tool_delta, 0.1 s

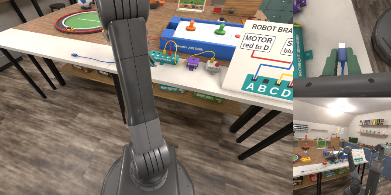R 26 397 597, 61 76 -20, -45 13 -88, 16. Base. Camera 457, 0 75 66, 100 0 0

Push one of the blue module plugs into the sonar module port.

R528497511499484523484 B500500500
